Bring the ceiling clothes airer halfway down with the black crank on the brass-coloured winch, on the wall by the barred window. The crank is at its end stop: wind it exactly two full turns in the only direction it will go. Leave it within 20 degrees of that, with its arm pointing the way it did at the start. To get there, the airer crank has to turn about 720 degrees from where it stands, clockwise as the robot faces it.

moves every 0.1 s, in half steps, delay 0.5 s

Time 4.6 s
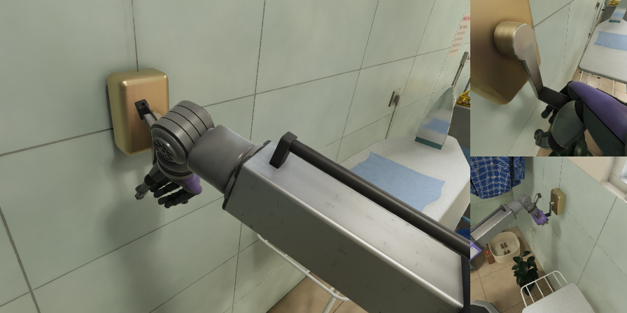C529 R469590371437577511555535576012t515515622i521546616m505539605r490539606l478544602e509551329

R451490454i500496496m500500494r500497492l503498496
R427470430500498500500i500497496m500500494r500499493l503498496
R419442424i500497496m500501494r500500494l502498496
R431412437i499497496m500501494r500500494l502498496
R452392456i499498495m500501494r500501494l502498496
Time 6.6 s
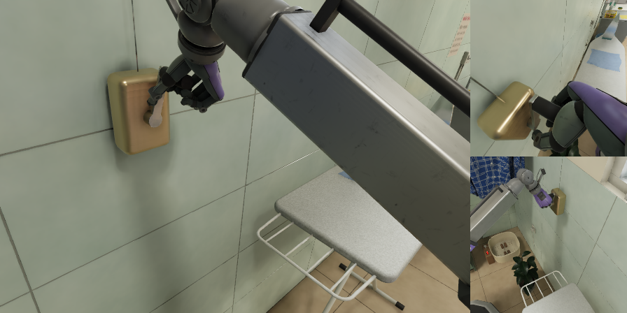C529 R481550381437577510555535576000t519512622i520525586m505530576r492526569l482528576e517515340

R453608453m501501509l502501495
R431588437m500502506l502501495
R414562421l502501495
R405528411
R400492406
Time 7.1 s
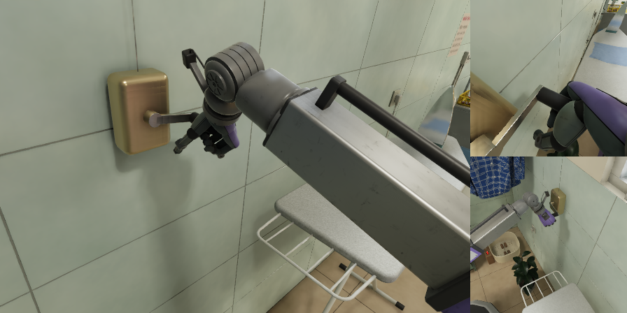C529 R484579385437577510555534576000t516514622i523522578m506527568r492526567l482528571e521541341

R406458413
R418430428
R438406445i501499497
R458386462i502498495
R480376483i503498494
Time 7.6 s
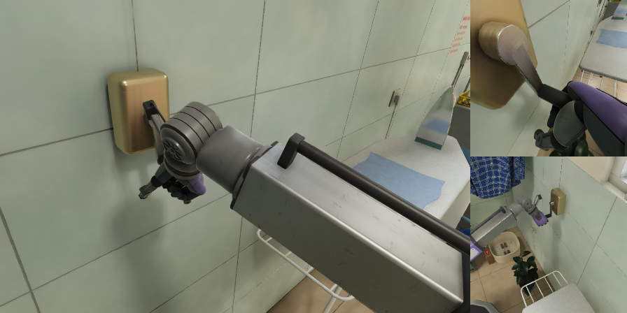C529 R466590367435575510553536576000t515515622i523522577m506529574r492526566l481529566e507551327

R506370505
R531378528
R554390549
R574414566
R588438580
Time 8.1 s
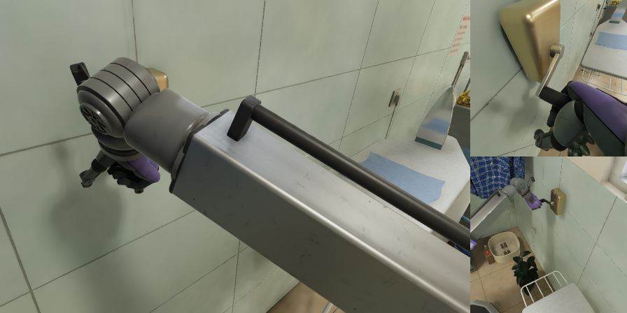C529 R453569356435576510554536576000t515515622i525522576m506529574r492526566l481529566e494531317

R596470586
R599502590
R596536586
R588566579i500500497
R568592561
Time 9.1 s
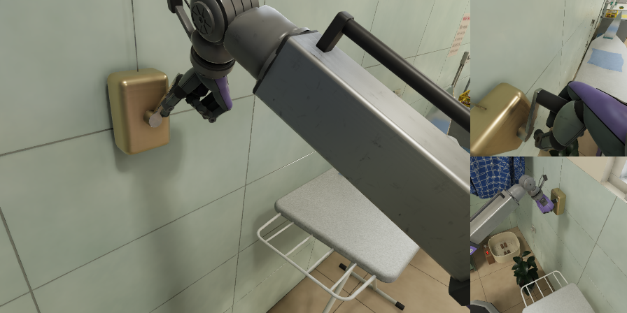C529 R483558385437577511555534577000t516514622i525520576m506529574r492526566l481529566e520522342

R428580433
R414546419
R420520426
R449504453
hold
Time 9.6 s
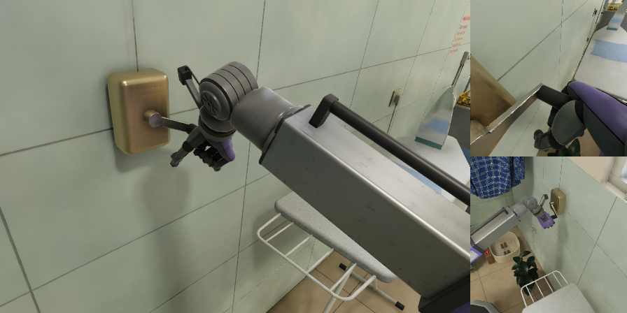C529 R481584382437577510555535576000t516514622i526521573m506529574r492526566l481529566e519546339

hold
R494500500
R494500500t499498500i496511527m500508520r498506523l501502512
R501496504t499495500i495569550m499547547r495547552l495523536
R508492506t500493500i500594534m498556543r493558548l489556536
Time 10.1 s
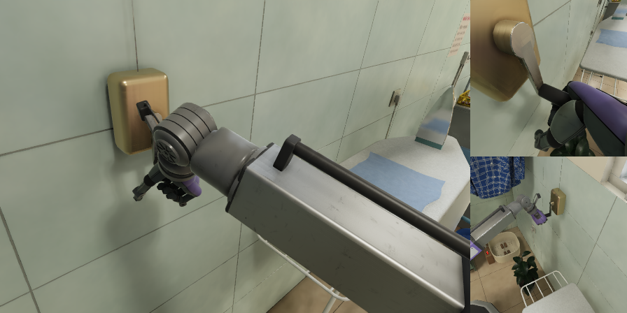C529 R469590370435575510553536577000t515515622i526521572m506529574r492526566l481529566e509551328

R513492500i501557515r498550525l492555522
R518494489i501510500m500522505r500518504l498532504
R526498476i499487503m500507501r501509500l501510498
R536498467l501505498
R546498457
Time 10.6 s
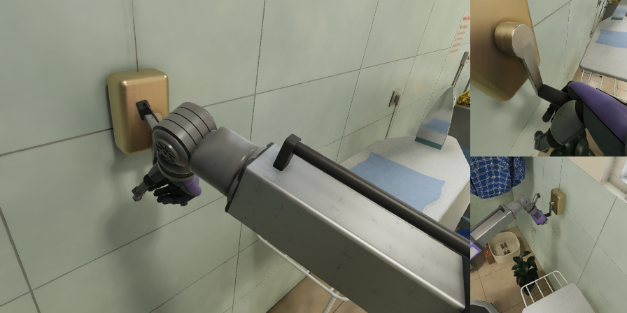C529 R469590370435576510554535577047t514511622i520580623m504566618r488563615l475551602e509550329

R551498447
R557496439
R561490436
R562478440
R557470446
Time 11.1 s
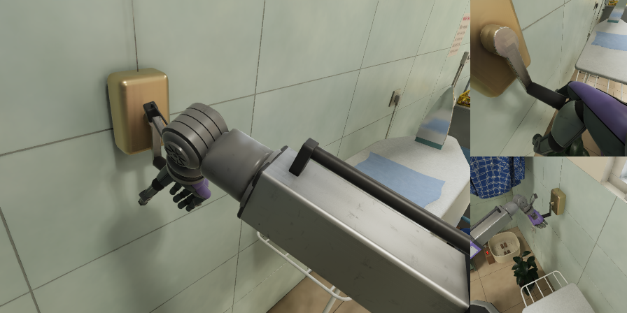C529 R476589364437577510554535576065t515508622i521588623m504587623r487587619l473588605e515550323

R543466456
R530470468
R516480483
hold
hold
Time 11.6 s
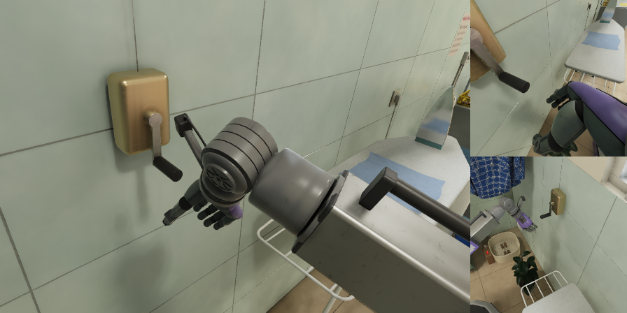C529 R490586350437577511554534576065t515508622i521588623m504587623r487588619l472588604e529548309

hold
R502498501
hold
R505496503
hold
hold
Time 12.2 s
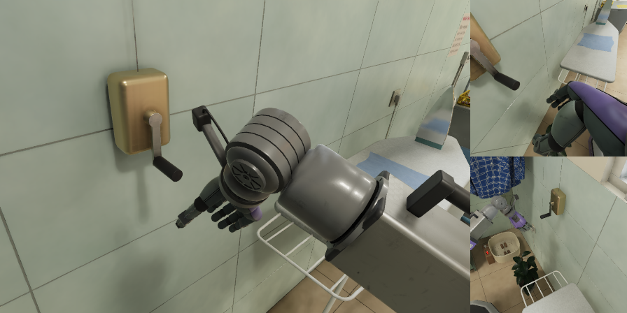C529 R493582345437577510554535577065t515508622i521588623m504587623r487588619l472588604e533545306

hold
hold
hold
hold
hold
hold
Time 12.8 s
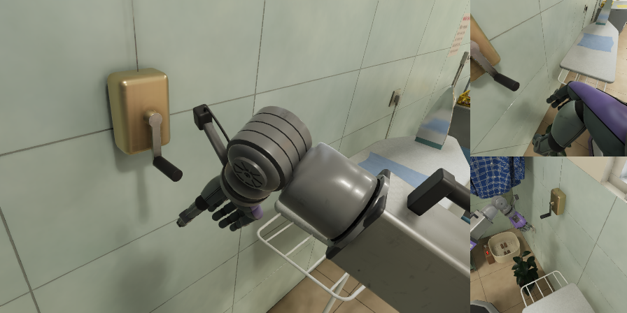C529 R494581345437577510554535577065t515508622i521588623m504587623r487588619l472588604e533544306

hold
hold
hold
hold
hold
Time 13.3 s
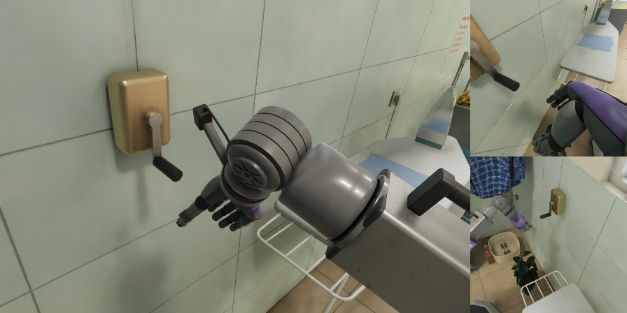C529 R494581345437577510554535577065t515508622i521588623m504587623r487588619l472588604e533545306

done
